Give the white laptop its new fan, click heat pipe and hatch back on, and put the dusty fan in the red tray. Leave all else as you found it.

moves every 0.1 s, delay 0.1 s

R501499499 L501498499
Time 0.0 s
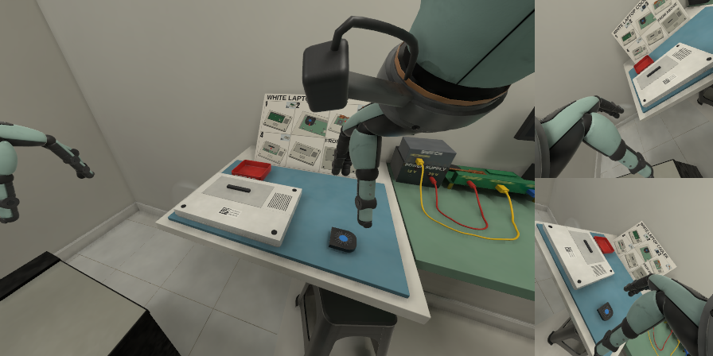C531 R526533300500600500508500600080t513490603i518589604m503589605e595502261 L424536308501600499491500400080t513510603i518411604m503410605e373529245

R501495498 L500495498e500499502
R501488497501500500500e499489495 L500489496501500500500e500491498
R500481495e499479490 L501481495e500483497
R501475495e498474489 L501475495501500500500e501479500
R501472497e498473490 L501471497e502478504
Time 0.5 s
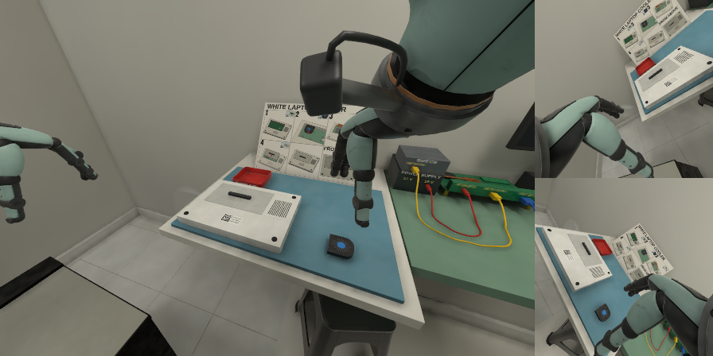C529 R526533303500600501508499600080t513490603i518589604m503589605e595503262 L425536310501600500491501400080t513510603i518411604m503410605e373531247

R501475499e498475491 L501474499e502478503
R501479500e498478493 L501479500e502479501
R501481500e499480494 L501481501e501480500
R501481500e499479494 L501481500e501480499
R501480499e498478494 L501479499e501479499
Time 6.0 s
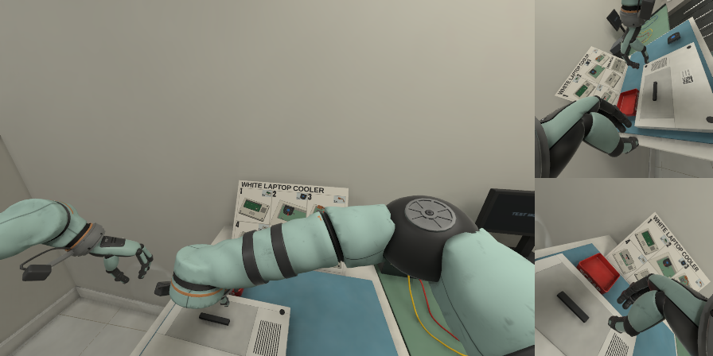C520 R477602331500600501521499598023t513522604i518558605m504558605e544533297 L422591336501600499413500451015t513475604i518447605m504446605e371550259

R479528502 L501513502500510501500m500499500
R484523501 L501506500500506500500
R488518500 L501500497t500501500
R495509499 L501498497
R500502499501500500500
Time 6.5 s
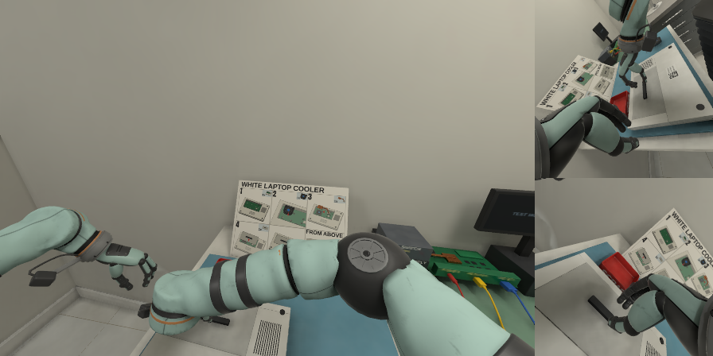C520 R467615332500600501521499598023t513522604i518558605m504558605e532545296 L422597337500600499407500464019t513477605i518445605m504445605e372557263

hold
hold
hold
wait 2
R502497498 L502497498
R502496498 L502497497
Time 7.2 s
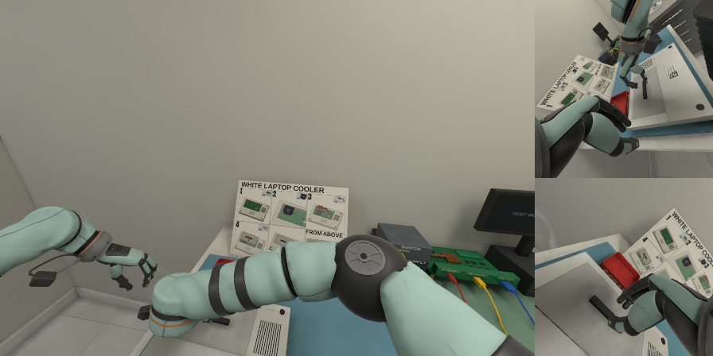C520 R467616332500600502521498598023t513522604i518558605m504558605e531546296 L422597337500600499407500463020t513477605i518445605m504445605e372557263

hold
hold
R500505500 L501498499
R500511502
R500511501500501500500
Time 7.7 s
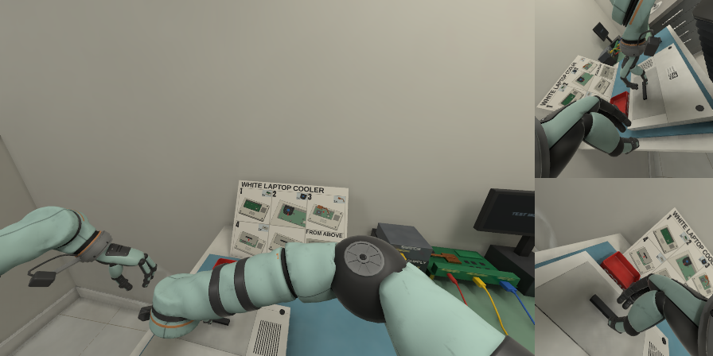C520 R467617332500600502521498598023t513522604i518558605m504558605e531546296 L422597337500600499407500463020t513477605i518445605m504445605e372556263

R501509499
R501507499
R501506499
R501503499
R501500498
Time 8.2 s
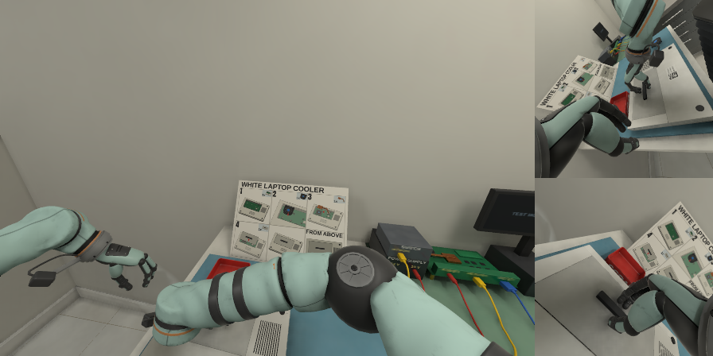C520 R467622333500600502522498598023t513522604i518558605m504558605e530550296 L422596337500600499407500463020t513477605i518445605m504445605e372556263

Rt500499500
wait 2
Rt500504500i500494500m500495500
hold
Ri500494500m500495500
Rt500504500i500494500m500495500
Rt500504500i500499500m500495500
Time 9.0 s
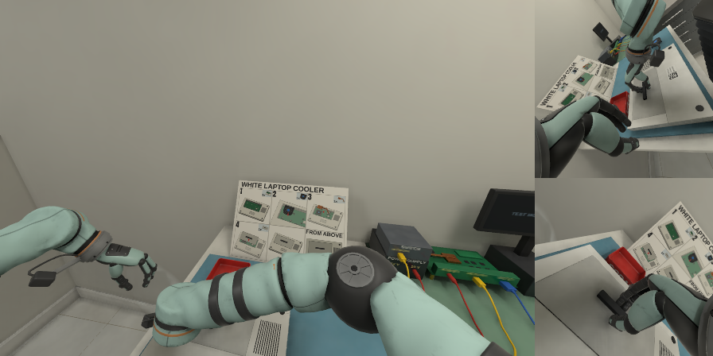C520 R467622333500600502522498598015t513524604i518552606m504553605e530550296 L422596337500600499407500463020t513477605i518445605m504445605e372557263

Rt500505500m500500499
Rt500505500m500501499
Rt500506499
Rt500507499
hold
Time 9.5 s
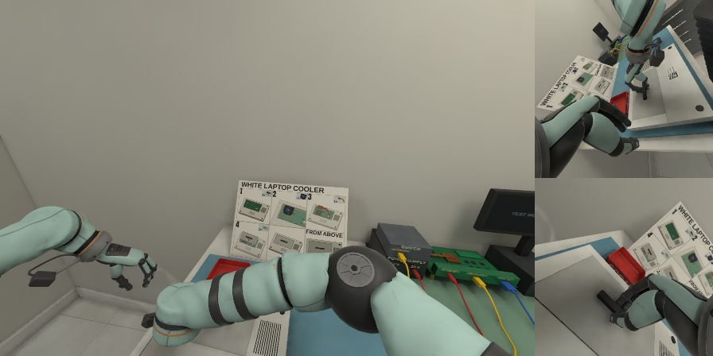C520 R467622333500600502522498598011t513529605i518552606m503553605e530550296 L422596337500600499407500463020t513477605i518445605m504445605e372557263

Rt500501500i500497499
Rt500508497i500492497m500497499
Rt501516494i499487496m500494498
Rt502521490i499485494m500493497
R501498499t502521491
R501495499
R501491499
R500486498
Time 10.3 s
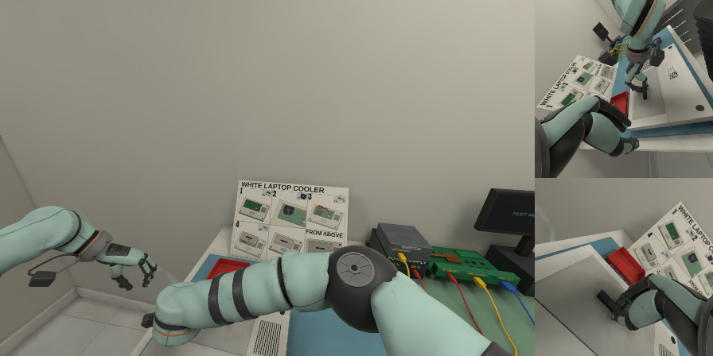C520 R467622332500600502522498598007t513531604i518550605m503551605e530550296 L422597336500600499407500463020t513477605i518445605m504445605e372556263

R504479498
R510476500e512488503
R521480503 L507500498
R536490506 L517503498501500500500
R548496508 L529507498501500499500
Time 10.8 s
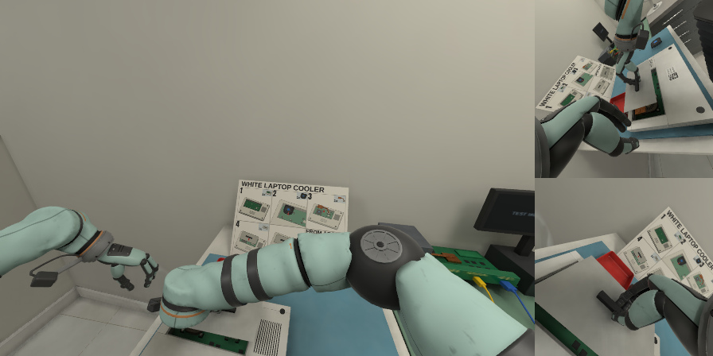C520 R473612334500600502522498598007t513531604i518550605m503551605e536543297 L424597336500600499407500463020t513477605i518445605m504445605e373557263

R552497508 L541509498501500498500
R553497508499500500500 L546509498501500498500
R554498508e548499502 L545510497501500498500
R554498507 L544510498501500498500
R553499508 L544509499501500498500
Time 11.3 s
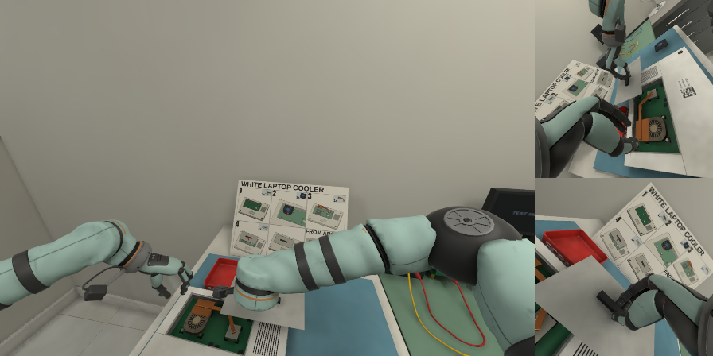C520 R502611338500600502522498598007t512531604i518550605m503551605e561538300 L446603336503600500407503463020t513477605i518445605m504445605e376564271

R553499508 L545509499502500498500
R552499507 L547511499502500497500
R552500507 L542515499
R553500509 L532520500501500498500
R553499509 L521522500
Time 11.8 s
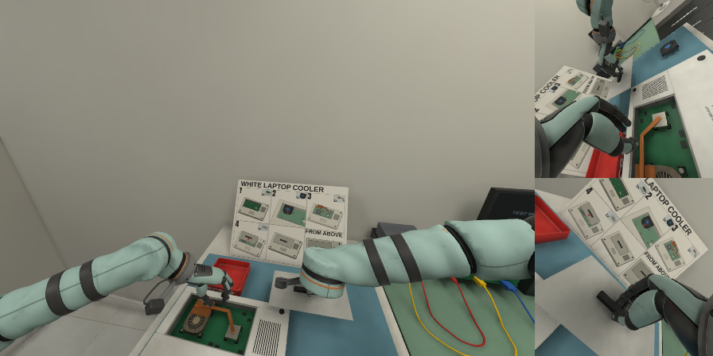C520 R531612343500600502522499598007t512531604i518550605m503551605e586537294 L470611336507600502407507463020t513477605i518445605m504445605e386574284

R553499507 L509523499
R548500505 L503517499
R539505504 L501507499
R526512503
R512520501
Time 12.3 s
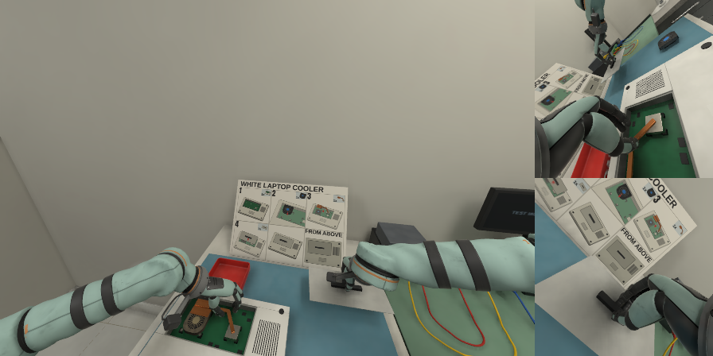C520 R556614348500600501522499598007t512531604i518550605m503551605e604538284 L474620336508600502407508463020t513477605i518445605m504445605e389582285

R503523499t504521491
R499523499
R498519499
R499514498 L500498499
R500508498
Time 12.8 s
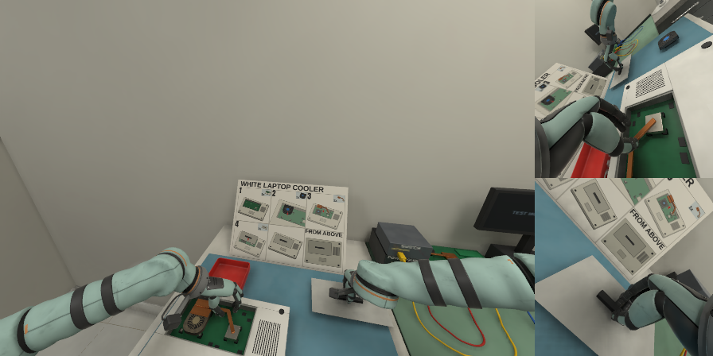C520 R557627348500600501522499598006t513531604i518550605m503551605e605546286 L474620336508600502407508463020t513477605i518445605m504445605e390582285

R500502499
hold
hold
hold
R501500499
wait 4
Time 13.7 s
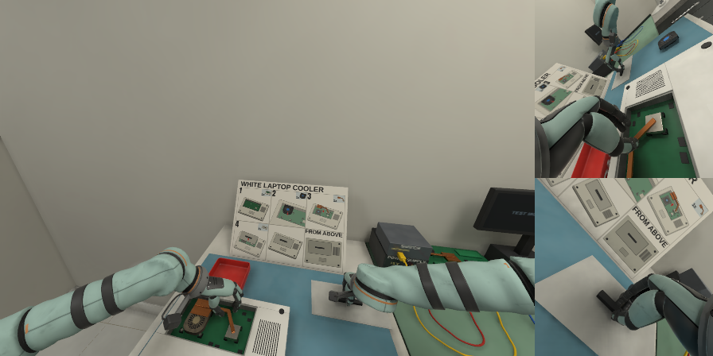C520 R557628348500600501522499598006t513531604i518550605m503551604e605547286 L474620337508600502407508463020t513477605i518445605m504445605e390582286

R500499499
hold
hold
hold
R500498499
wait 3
Rt502515494i499490496m500496498 L501505500
Rt501504499i500497499m500499500 L501511501
R500499499t500499500i500501500m500501500 L501511500
R500498499t500499500i500501500m500501500 L500508499
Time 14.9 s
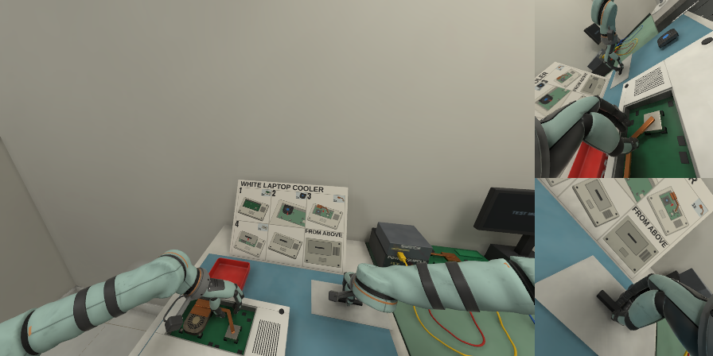C520 R557628348500600501522499598007t513531604i518550605m503551605e605547286 L474623337508600502407508463020t513477605i518445605m504445605e390583285

R501494499t500498500i500502500m500502500 L500504499
R502488499t500498500i500502500m500503500 L500500499
R502485498t500493500i500506500m500506500
R501486498t500493500i500505500m500504500
R500492499
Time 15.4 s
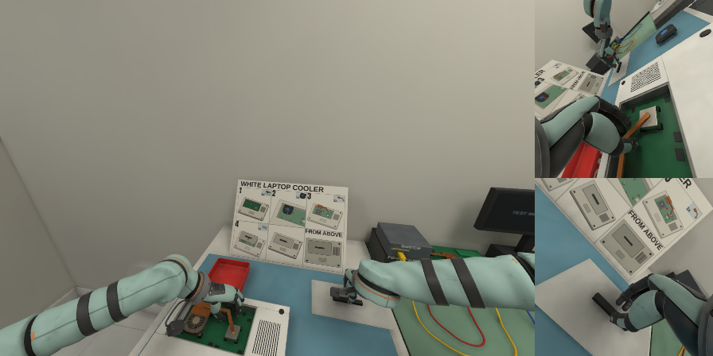C520 R558624347500600502522499598016t513526605i518554605m503555605e606545285 L474625337508600502407508463020t513477605i518445605m504445605e390585285

hold
L500499499
hold
R500498499
hold
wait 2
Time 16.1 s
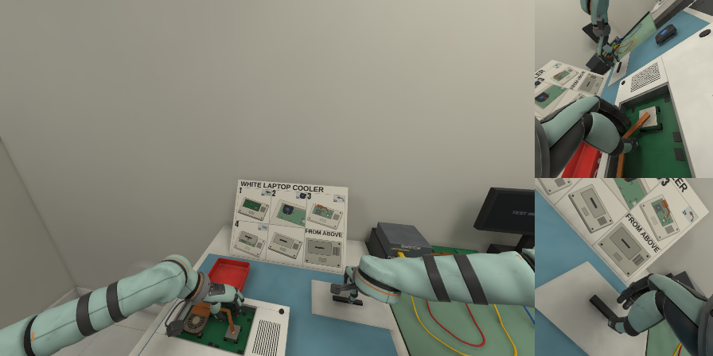C520 R558622348500600501522499598023t513521604i518558605m503557605e606544285 L474625337508600502407508463020t513477605i518445605m504445605e390585285

hold
R500499499
hold
R499499499
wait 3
Lt500494500i500505500m500505500
hold
Lt500494500i500506500m500505500
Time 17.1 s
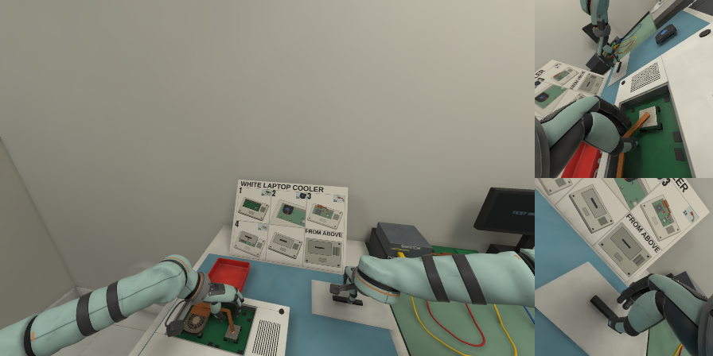C520 R557622348500600501522499598023t513521604i518558605m503557605e605544285 L474625337508600502407508463015t513475605i518447606m504447605e390585285

Lt500494500i500506500m500505500
Lt500495500i500506500m500505500
Lt500500499i500505500m500505500
Lt500494498i500504498m500501499
Lt501486495i499508496m500503498
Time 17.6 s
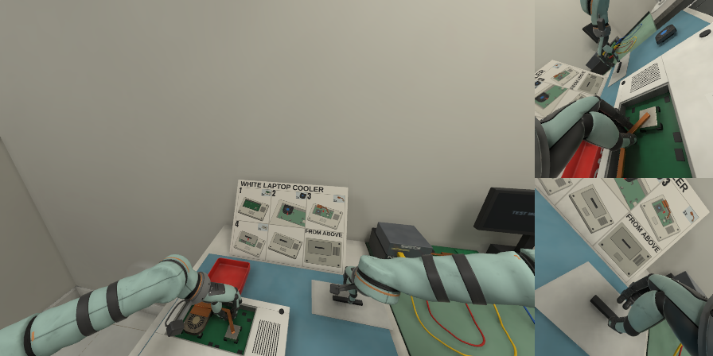C520 R557622348500600501522499598023t513521604i518558605m503557605e605544285 L474625337508600502407508463006t513471605i518452606m503452606e390585285

Lt502479492i499512494m500505497
Lt502479492
Li499513495
L500498499m501506497
L500496499
L500493499t502481492
L501486499
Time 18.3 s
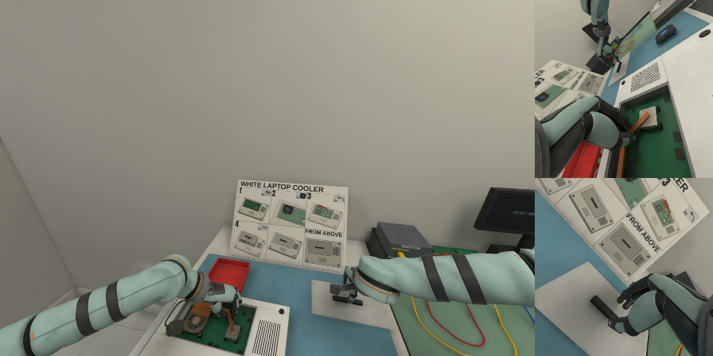C520 R557622348500600501522499598023t513521604i518558605m503557605e605544285 L474625337508600502407508463004t513469605i518453606m504452605e390585285

L501477498
L505474499
L513476503
L523483511
L535491519
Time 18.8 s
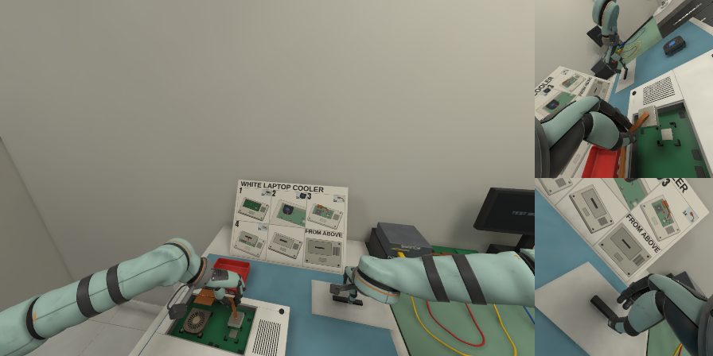C520 R557622348500600501522499598023t513521604i518558605m503557605e606544285 L478614339508600502407508463004t513469605i518453606m504452605e392579288

L543496522
L547498523
L548499523
L547498523
L542499520
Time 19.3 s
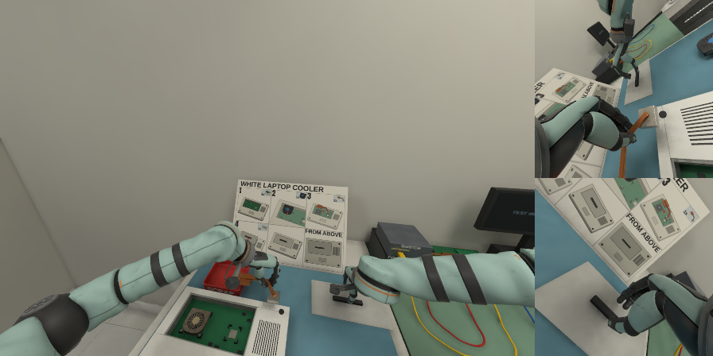C520 R557622347500600501522499598023t513521604i518558605m503557605e605544285 L502613351508600501407507464004t513469605i518453606m504452605e414580302

L534502515
L522509509
L510518503
L502522500
L499522500
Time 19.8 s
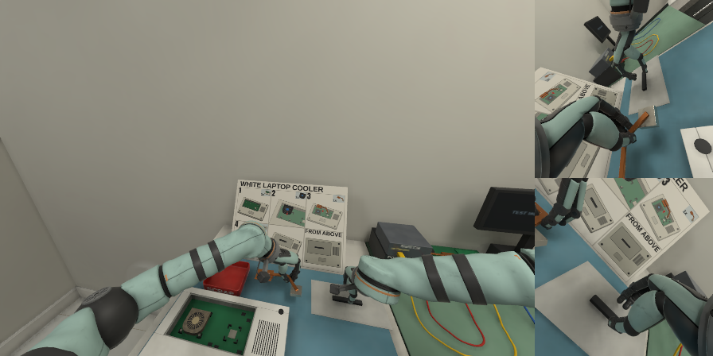C520 R557622347500600501522499598023t513521604i518558605m503557605e605544285 L515619358508600502407508464004t513469605i518453606m504452605e431582307

L498518499
L499512498
L500507499
L499502499
hold
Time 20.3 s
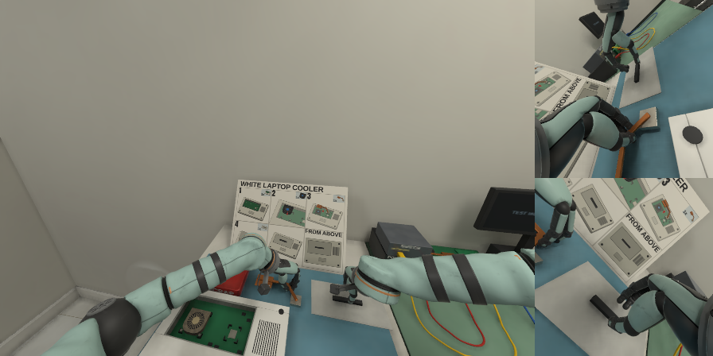C520 R557622347500600501522499598023t513521604i518558605m503557605e605544285 L515627358508600502407508463003t513469604i518453606m504452605e432587305

hold
L499499499
hold
hold
hold
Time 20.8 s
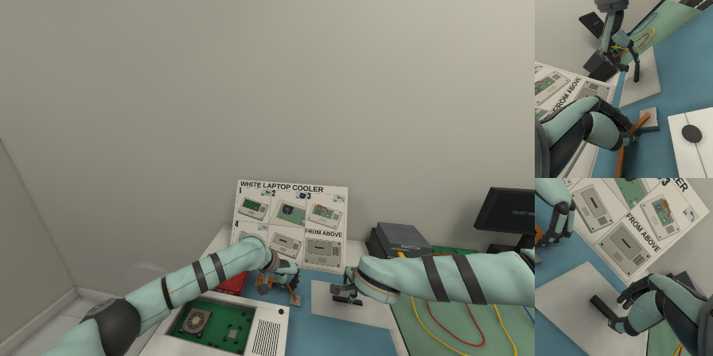C520 R557622348500600501522499598023t513521604i518558605m503557605e605544285 L515627358508600502407508463003t513469604i518453606m504452605e432587305

Lt503482492i499513494m500507496
hold
L498499499
hold
hold
hold
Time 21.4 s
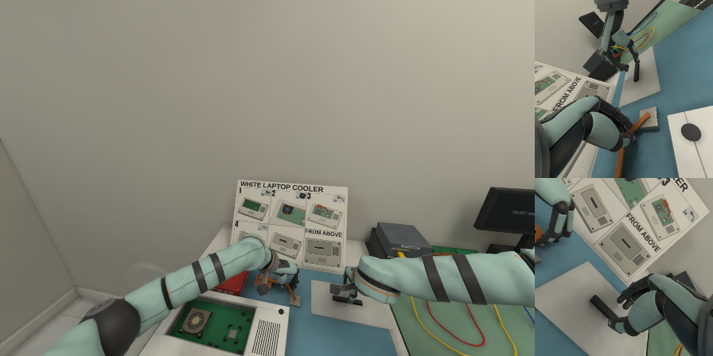C520 R557622348500600501522499598023t513521604i518558605m503557605e605544285 L515627358508600502407508463003t513469604i518453605m504452605e432587305

Lt501490497i499507498m500503499
Lt500501500i500501500m500501500
Li500499500m500499500
Lt500501500i500499500m500499500
Lt500501500i500498500m500498500
Lt500503500i500497500m500497500
Lt500509500i500491499m500491500
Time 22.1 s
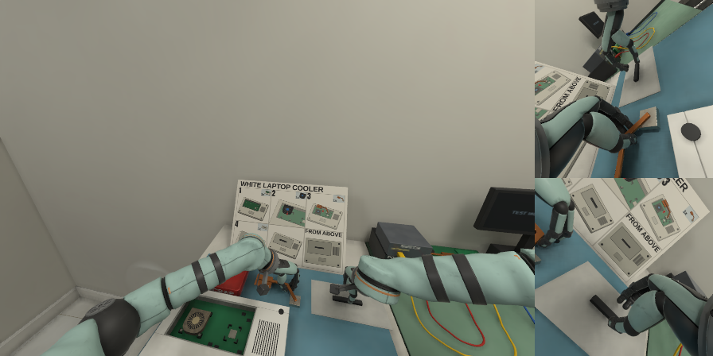C520 R557622348500600501522499598023t513521604i518558605m503557605e605544285 L515627358508600502407508463008t513471604i518451606m504450605e432587305

Lt500513500i500487499m500487500
Lt500516500i499483500m500486500
Lt500518500i499482500m500484500
Lt500516500i500485500m500484500
Lm500489500
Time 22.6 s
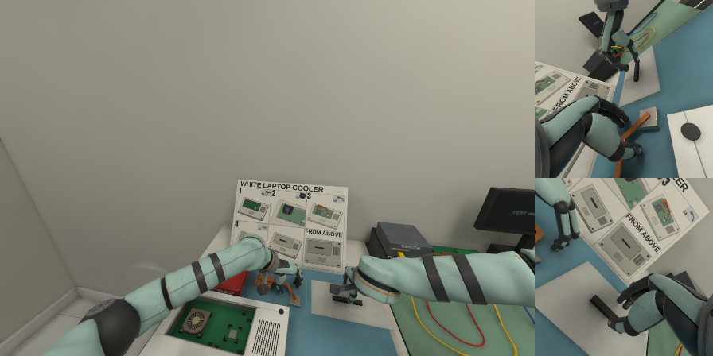C520 R557622347500600501522499598023t513521604i518558605m503557605e605544285 L515627358508600502407508463044t513489605i518431606m504433605e432587305

Li500496500
hold
L499494498
L499487498
L497480497
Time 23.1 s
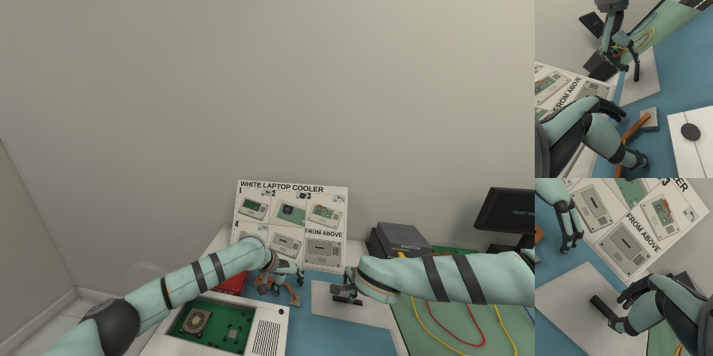C520 R557622347500600501522499598023t513521604i518558605m503557605e605544285 L515627358508600502407508463065t513499605i518422605m504422605e431587305

L494474496
L487476495500502500500
L478485492500506500500
L468493488500510501500
L458497484499513502500
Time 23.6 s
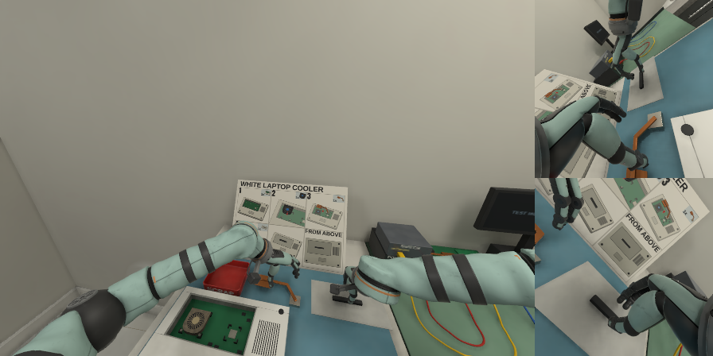C520 R557622348500600501522499598023t513521604i518558605m503557605e605544285 L509616356508600503406508467065t513499605i518422605m504422605e425582306

L452499482499514502500
L451500480499514502500
L452501479499514502500
L452501479499514502500
L452500480499514503500
